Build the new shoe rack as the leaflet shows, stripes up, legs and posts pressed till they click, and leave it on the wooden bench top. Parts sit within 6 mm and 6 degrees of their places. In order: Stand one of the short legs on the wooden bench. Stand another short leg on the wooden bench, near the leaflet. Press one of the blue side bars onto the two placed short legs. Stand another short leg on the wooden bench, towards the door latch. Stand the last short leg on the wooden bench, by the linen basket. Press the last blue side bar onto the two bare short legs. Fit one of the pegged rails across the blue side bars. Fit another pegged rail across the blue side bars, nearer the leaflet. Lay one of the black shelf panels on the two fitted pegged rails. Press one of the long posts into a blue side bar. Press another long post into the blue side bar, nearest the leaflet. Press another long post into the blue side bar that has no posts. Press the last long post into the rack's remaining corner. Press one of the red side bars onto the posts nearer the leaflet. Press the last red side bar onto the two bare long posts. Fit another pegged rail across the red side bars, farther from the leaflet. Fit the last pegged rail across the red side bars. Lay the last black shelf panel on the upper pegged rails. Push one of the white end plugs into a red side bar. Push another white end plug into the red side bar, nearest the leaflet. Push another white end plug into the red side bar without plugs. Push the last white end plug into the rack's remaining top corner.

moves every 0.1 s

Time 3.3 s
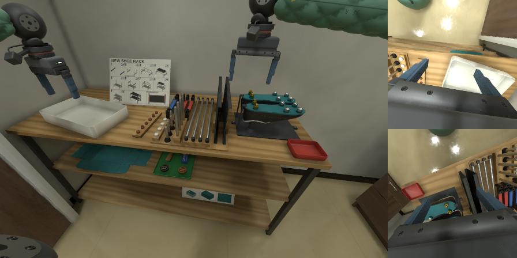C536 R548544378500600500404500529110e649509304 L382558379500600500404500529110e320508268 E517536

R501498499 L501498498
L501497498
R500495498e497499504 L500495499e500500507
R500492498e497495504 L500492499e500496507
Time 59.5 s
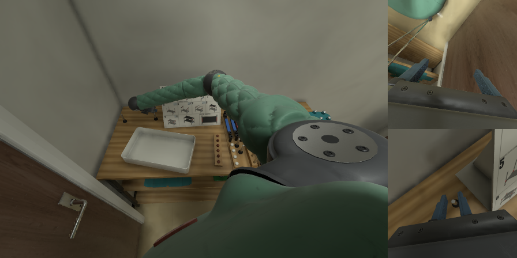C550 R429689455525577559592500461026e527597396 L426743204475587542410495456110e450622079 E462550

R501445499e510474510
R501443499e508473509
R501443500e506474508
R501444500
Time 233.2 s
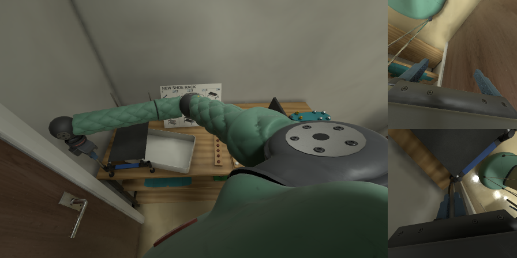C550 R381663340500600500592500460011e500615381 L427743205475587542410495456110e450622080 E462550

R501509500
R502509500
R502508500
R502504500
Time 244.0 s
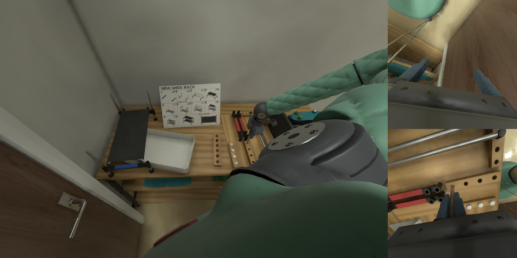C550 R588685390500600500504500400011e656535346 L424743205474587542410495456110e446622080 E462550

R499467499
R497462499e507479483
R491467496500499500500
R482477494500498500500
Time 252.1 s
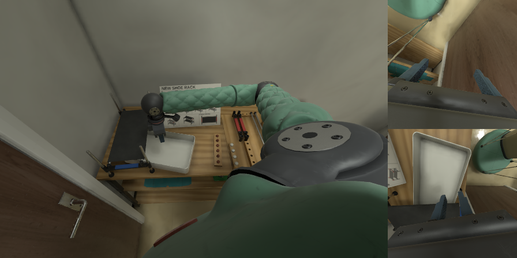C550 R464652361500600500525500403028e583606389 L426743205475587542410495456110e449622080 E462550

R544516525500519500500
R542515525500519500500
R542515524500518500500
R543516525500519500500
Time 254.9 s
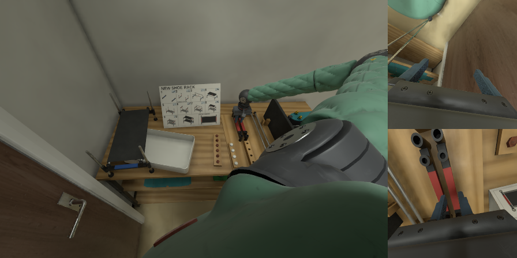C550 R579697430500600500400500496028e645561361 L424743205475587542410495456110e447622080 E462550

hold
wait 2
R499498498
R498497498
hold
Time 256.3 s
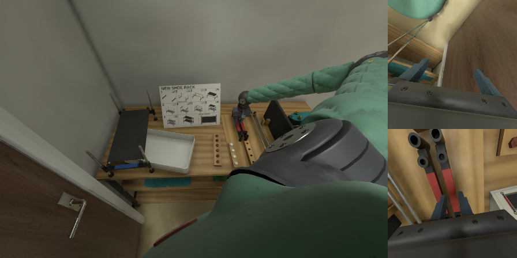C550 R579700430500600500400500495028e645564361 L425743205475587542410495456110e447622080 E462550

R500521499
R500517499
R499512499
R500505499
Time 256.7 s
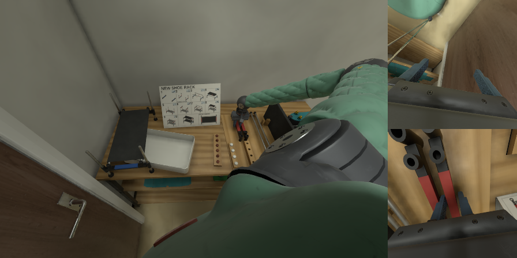C550 R578709430500600500400500495028e643569362 L425743205475587542410495456110e447622079 E462550

hold
hold
hold
R500499499501500500472
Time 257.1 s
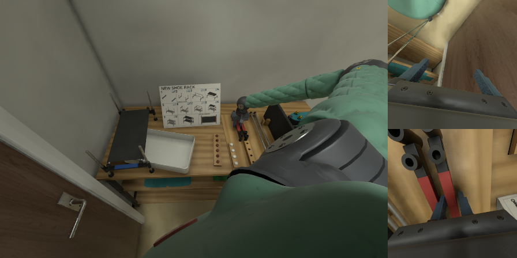C550 R579709430500600500400500495028e643570363 L425743205475587542410495456110e447622080 E462550

hold
R500498499
hold
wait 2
R500487498
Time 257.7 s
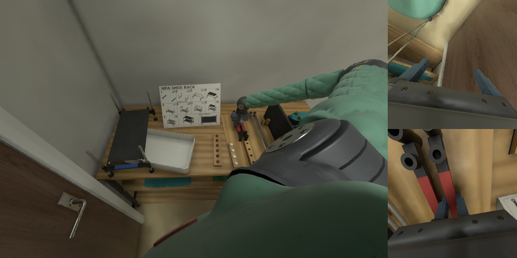C550 R579709430500600500400500495018e643570362 L425743205475587542410495456110e447622080 E462550

R500475498
R500461499
R499450499
R500445499
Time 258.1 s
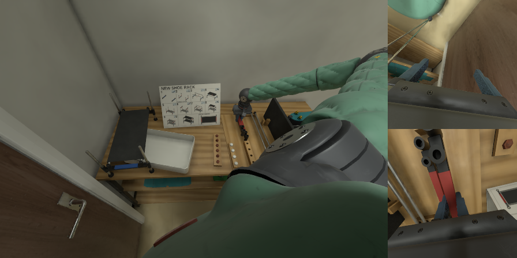C550 R579691430500600501400500495018e646559360 L424743205475587542410495456110e447622079 E462550

R500444499
R501442499e511469487
R500444498
R499444499
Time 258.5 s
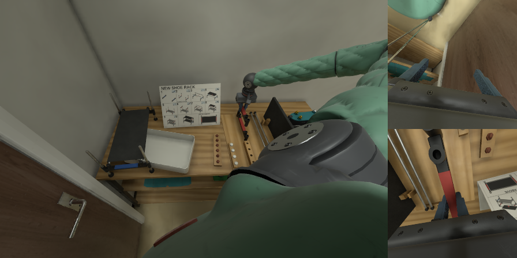C550 R578667430500600501400500495018e651545354 L424742205475587542410495456110e447622080 E462550

R498443499
R493445500499498500500
R487446502499496500500
R477449505500494500500
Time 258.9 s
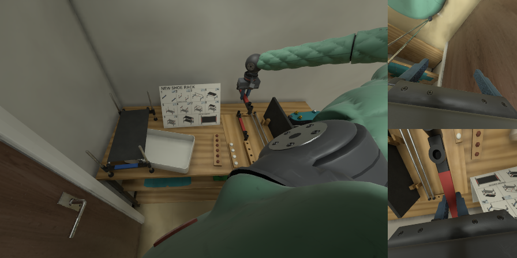C550 R574643431500600500400500491018e653535350 L424742205475587542410495456110e446622080 E462550

R467456506500492501500
R458466508500490500500
R453476510500488500500
R447484511500486500500
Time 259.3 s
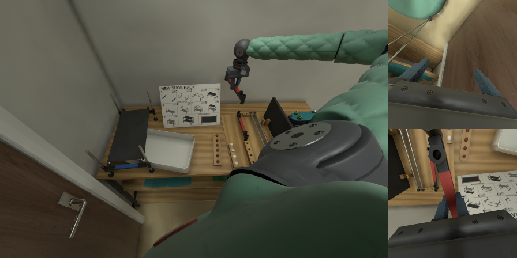C550 R556630435500600500403500475018e650544355 L425742205475587542410495456110e447622080 E462550

R446489511500486500500
R446492511501486500500
R446493510501486500500
R445493509500486500500e461543531
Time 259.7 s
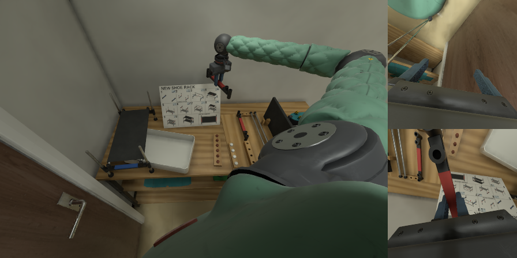C550 R532627440500600500411500455018e638565368 L425742205475587542410495456110e447622079 E462550

R445492510500486500500
R445492511501486500500
R446494510501486500500
R447493510501486500500
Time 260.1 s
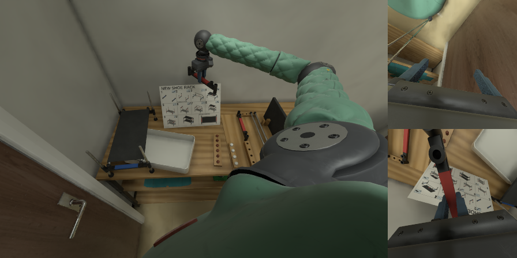C550 R509625445500600500423500437018e619581380 L425743205475587542410495456110e448622079 E462550

R446493510501486500500
R446493510501486500500
R447493510500486500500
R447493510500486500500e446509520
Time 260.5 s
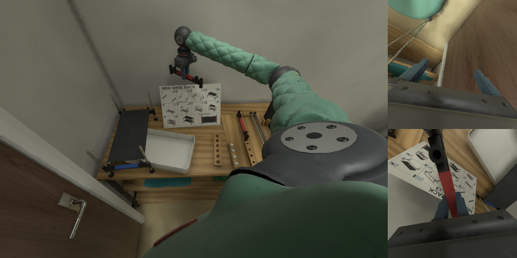C550 R485623451500600499438500422018e597589390 L425743205475587542410495456110e448622079 E462550

R446492510501486501500e447505518
R445492510501486501500e445504516
R447493510501486500500
R446493510501486500500
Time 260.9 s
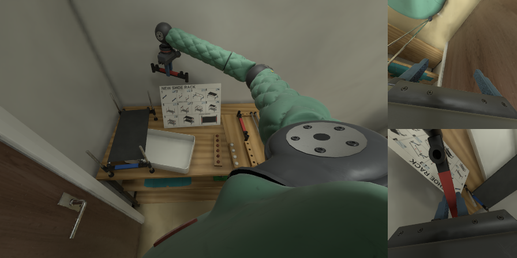C550 R462620456500600500456500410018e574591397 L426743204475587542410495456110e449622079 E462550

R446492511501486500500
R446492510501486500500
R446492510501486500500
R447493510501486501500
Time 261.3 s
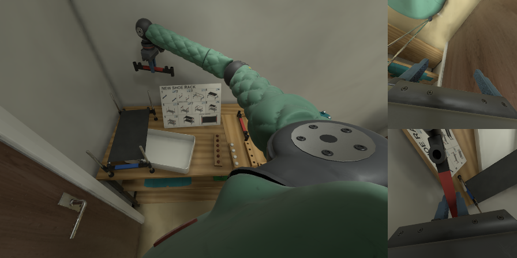C550 R438618461500600500477500403018e549589400 L426743204475587542410495456110e449622079 E462550

R446493510500486501500
R448492511501486500500
R447492511501486500500e436480496
R450493510501487501500e439479494
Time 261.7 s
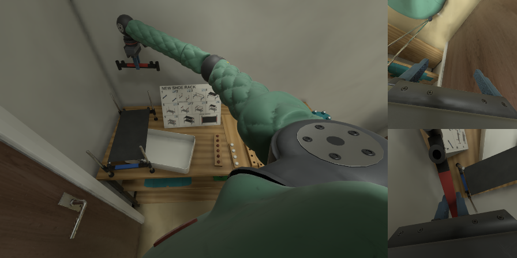C550 R415616466500600499498499400018e524583400 L426743204475587542410495456110e450622079 E462550

R454494509501488501500e440479491
R465495507501491500500
R479496504501494500500
R492497502
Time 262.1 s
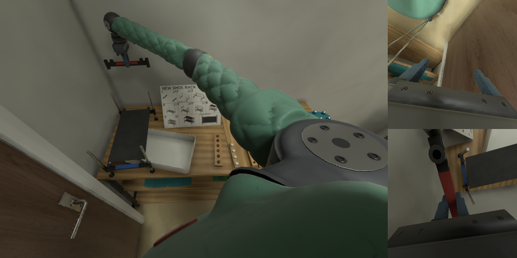C550 R402614469500600500510500401018e506575397 L427743204475587542410495456110e451622079 E462550

R499498500
R503499500500500501500
hold
hold
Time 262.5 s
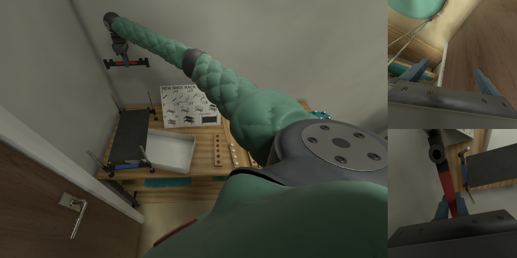C550 R401614469499600500511500401018e504575397 L426743204475587542410495456110e450622079 E462550

hold
hold
R502498500
hold
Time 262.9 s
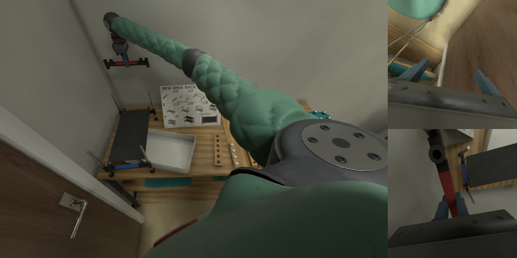C550 R401614470499600500511500401018e505575397 L427743204475587542410495456110e450622079 E462550

hold
R502499499
hold
hold
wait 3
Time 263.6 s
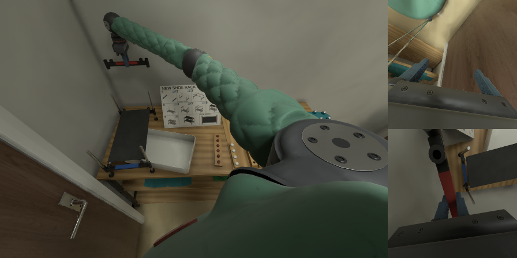C550 R401615469499600500511500401018e505575397 L427743204475587542410495456110e450622079 E462550

hold
hold
R502498499
hold
R502498499
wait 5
R501505493
R500514485500500499500
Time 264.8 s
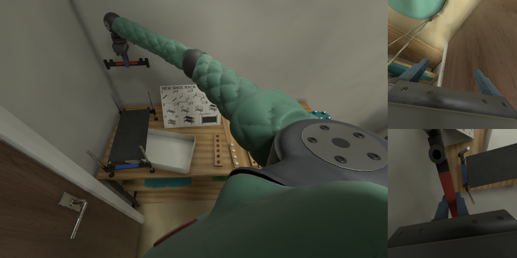C550 R401615468499600500511500401018e505576397 L427743204475587542410495456110e450622079 E462550

R498524477
R496530470500500499500
R497535466
R497533468500500499500
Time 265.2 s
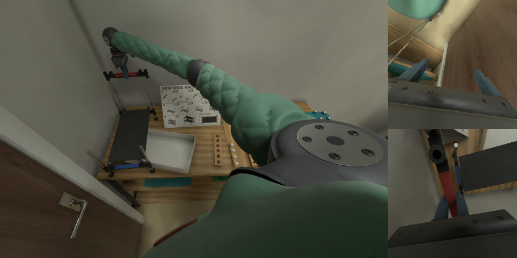C550 R399629456501600501510501401018e510587396 L426743204475587542410495456110e450622079 E462550

R499529476
R499524485
R501519493
R501514497e494504498
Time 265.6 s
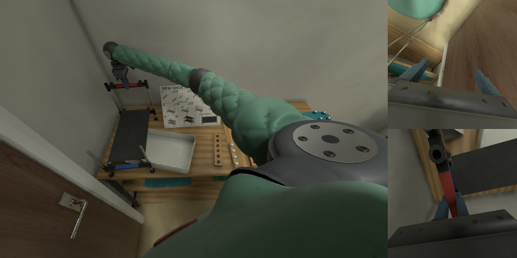C550 R399640449502600501510500401018e511594394 L426743204475587542410495456110e450622079 E462550

R501508499e494500499
hold
R502498500
hold
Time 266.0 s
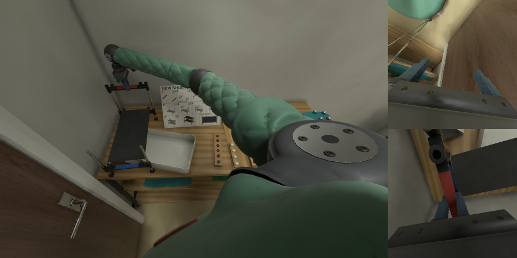C550 R398643449502600500510500401018e512594394 L426743204475587542410495456110e450622079 E462550

hold
hold
R501499500
R501501499
R501502499
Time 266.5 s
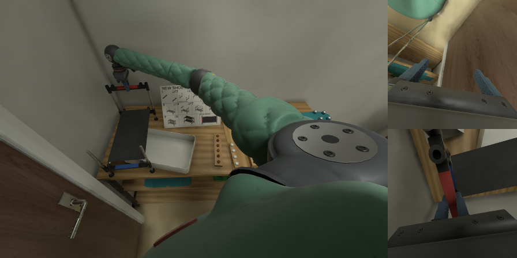C550 R398644449502600500510500401018e512594394 L426743204475587542410495456110e450622079 E462550

R502502500
R502501500
R502501499500501500500
R502501499
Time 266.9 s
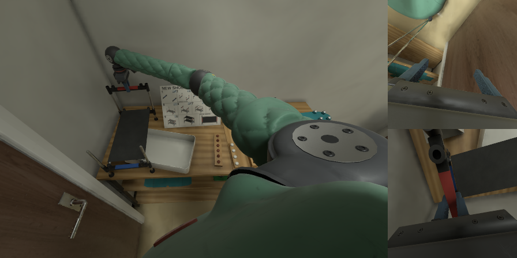C550 R399645449502600500510500400018e511595394 L426743204475587542410495456110e450622079 E462550

R502501500
R501502500
R501503499
R502504499500500501500
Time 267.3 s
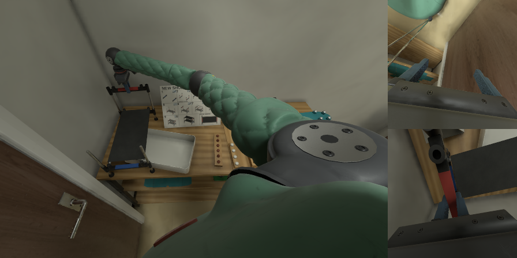C550 R399647449502600500510500400018e511596393 L426743204475587542410495456110e450622079 E462550

R502503500500500502500
R502503500
R501503499500500501500
R501503499
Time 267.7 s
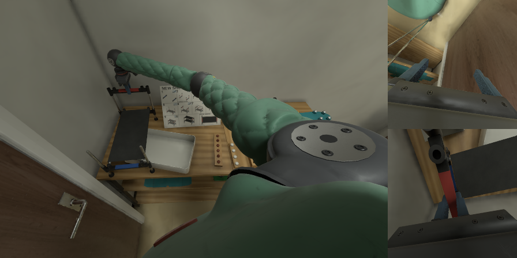C550 R399649449500600500510500400018e512597393 L426743204475587542410495456110e450622079 E462550

R501501499
hold
hold
R502499500500500500512
hold
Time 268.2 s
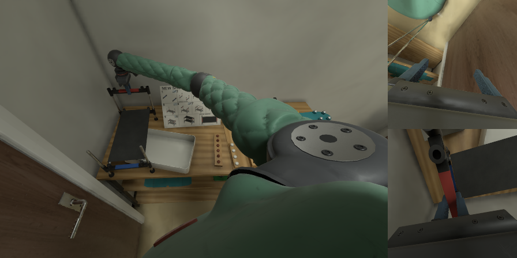C550 R399649449500600500510500400018e512598393 L426743204475587542410495456110e450622079 E462550

hold
hold
R501498499
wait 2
R501497499
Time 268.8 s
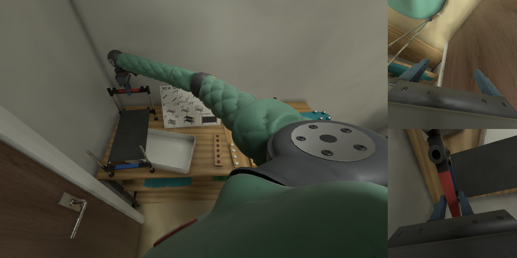C550 R399649449500600500510500400030e512598393 L426743204475587542410495456110e450622079 E462550

R501488500
R501477500
R501467499
R498464498499500500493
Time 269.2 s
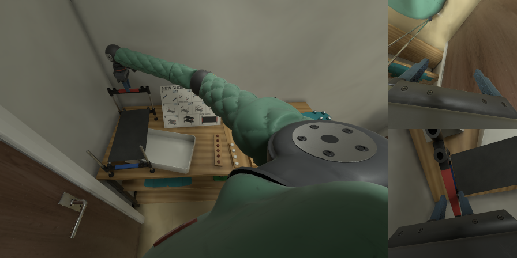C550 R399641449500600500510500400030e513594394 L426743204475587542410495456110e450622079 E462550

R487472498
R476485497500499500481
R462493495
R452498494501500500489
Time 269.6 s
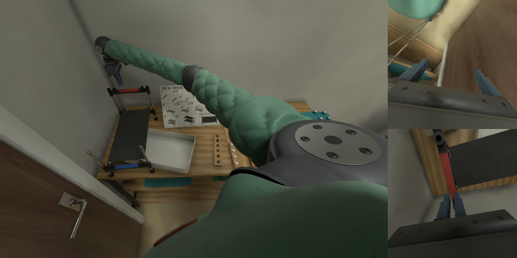C550 R387633448500600499510499401011e500589392 L426742204475587542410495456110e449622079 E462550

R453499493e442482480
R460500494
R475506496
R491514498500500500500
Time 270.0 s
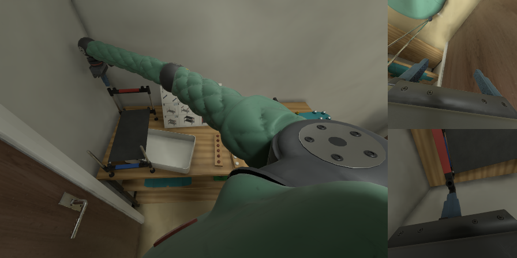C550 R371635446500600500510500401000e482584385 L427743205475587542410495456110e451622079 E462550

R499515500
R501513500
R502513499
R502514499
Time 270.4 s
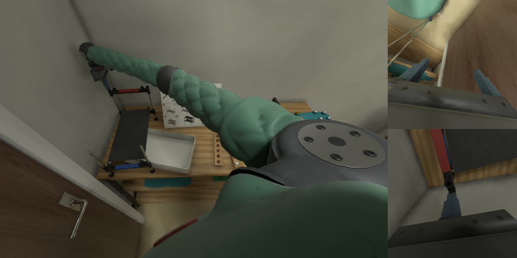C550 R369640447500600500510500401000e479585383 L427743205475587542410495456110e450622079 E462550

R502515499
hold
hold
hold
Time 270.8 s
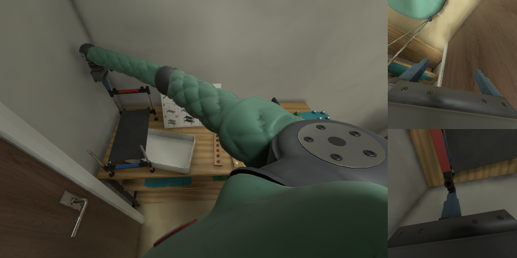C550 R369640448500600501510500401000e477585384 L426743206475587542410495456110e449622081 E462550

hold
hold
R503504499
R504493499
